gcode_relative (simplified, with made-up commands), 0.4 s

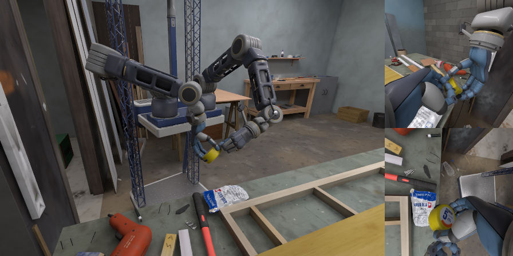R 664 -179 155, 65 41 -64, -59 -25 -77, 51, tips 12 9 104, 18 74 105, 3 71 105, -10 67 102. L 662 -143 168, -61 -54 -58, -62 78 -7, 0, tips 15 -33 89, 16 -44 91, 6 -37 55, -8 -34 50. Camera 1097 -536 452, -79 51 -34, 55 84 0

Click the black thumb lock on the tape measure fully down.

T1 G91 G1 X0.0 Y0.0 Z0.0 A0.0 B0.0 C0.0 S35.6
T2 G91 G1 X-14.1 Y21.6 Z-0.3
T2 M100 (thumb) 0.2 -1.2 0.8
T2 M100 (middle) 0.0 -1.0 -0.6
T2 M100 (ring) 0.0 -1.0 -0.9
